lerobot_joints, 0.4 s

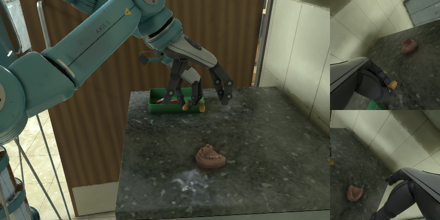R joints 49 14 -45 91 17 -88 43, 559 -96 209, 0 0 -100, 100 0 0, 96, tips 15 -12 123, 21 106 124, 4 106 125. L joints 61 29 -81 69 56 -39 16, 573 137 75, 1 0 -100, -85 52 0, 8, tips 15 -35 125, 21 -58 125, 4 -57 125. Torso joints 446. Camera 473 -595 461, 4 87 -49, 100 -5 -1
{"right_j1.pos": 49.5, "right_j2.pos": 14.4, "right_j3.pos": -44.8, "right_j4.pos": 90.9, "right_j5.pos": 17.3, "right_j6.pos": -88.1, "right_j7.pos": 43.3, "right_grip.pos": 100, "right_thumb_x.pos": 15.0, "right_thumb_y.pos": -12.0, "right_thumb_z.pos": 123.1, "right_index_x.pos": 21.2, "right_index_y.pos": 105.6, "right_index_z.pos": 124.3, "right_middle_x.pos": 4.0, "right_middle_y.pos": 106.3, "right_middle_z.pos": 125.3, "left_j1.pos": 60.9, "left_j2.pos": 28.7, "left_j3.pos": -80.6, "left_j4.pos": 69.3, "left_j5.pos": 55.7, "left_j6.pos": -38.5, "left_j7.pos": 16.3, "left_grip.pos": 8, "left_thumb_x.pos": 15.2, "left_thumb_y.pos": -34.9, "left_thumb_z.pos": 124.6, "left_index_x.pos": 20.8, "left_index_y.pos": -58.4, "left_index_z.pos": 125.3, "left_middle_x.pos": 3.9, "left_middle_y.pos": -57.1, "left_middle_z.pos": 125.2, "t1.pos": 445.6}

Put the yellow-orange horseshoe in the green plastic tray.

{"right_j1.pos": 49.5, "right_j2.pos": 14.4, "right_j3.pos": -44.8, "right_j4.pos": 90.9, "right_j5.pos": 17.3, "right_j6.pos": -88.0, "right_j7.pos": 43.3, "right_grip.pos": 100, "right_thumb_x.pos": 15.0, "right_thumb_y.pos": -12.0, "right_thumb_z.pos": 123.1, "right_index_x.pos": 21.2, "right_index_y.pos": 105.6, "right_index_z.pos": 124.3, "right_middle_x.pos": 4.0, "right_middle_y.pos": 106.3, "right_middle_z.pos": 125.3, "left_j1.pos": 60.1, "left_j2.pos": 37.6, "left_j3.pos": -78.0, "left_j4.pos": 66.2, "left_j5.pos": 72.0, "left_j6.pos": -35.4, "left_j7.pos": -4.2, "left_grip.pos": 0, "left_thumb_x.pos": 16.1, "left_thumb_y.pos": -49.1, "left_thumb_z.pos": 120.1, "left_index_x.pos": 20.4, "left_index_y.pos": -50.4, "left_index_z.pos": 122.6, "left_middle_x.pos": 4.2, "left_middle_y.pos": -51.9, "left_middle_z.pos": 122.7, "t1.pos": 445.6}
